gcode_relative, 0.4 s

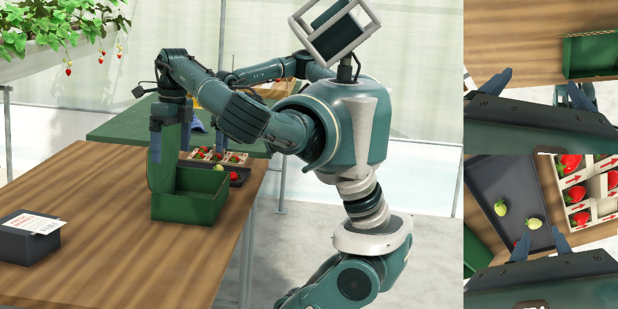R 450 -142 86, 1 0 -100, 17 -99 0, 44. L 301 379 216, 0 0 -100, 0 -100 0, 110. Base. Camera -493 1601 643, 44 -85 -28, -88 -48 5

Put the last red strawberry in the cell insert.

T1 G91 G1 X-63.2 Y55.3 Z-11.4 A0.3 B-0.2 C35.8 S44.0
